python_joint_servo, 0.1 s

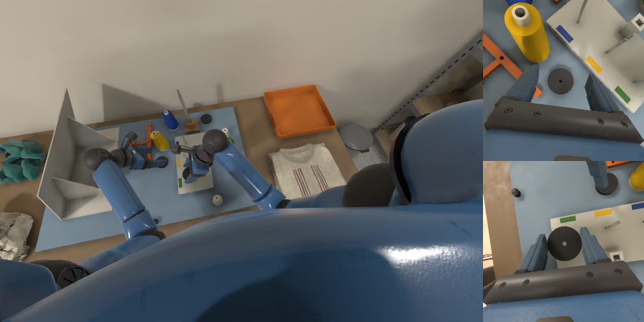R joints -34 4 117 27 -98 137, 379 117 143, 4 56 -83, 100 -8 0, 56. L joints 20 7 102 36 -98 111, 518 252 85, 33 -50 -80, -84 -54 0, 80. Torso joints 666. Base. Camera 79 0 792, 41 -12 -90, -27 -96 1
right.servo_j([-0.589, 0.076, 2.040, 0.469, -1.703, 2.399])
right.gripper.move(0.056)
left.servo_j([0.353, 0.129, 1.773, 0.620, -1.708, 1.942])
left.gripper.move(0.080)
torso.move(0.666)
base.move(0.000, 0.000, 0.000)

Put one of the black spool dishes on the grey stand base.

right.servo_j([-0.607, 0.123, 1.968, 0.470, -1.678, 2.385])
right.gripper.move(0.051)
left.servo_j([0.353, 0.127, 1.776, 0.620, -1.709, 1.943])
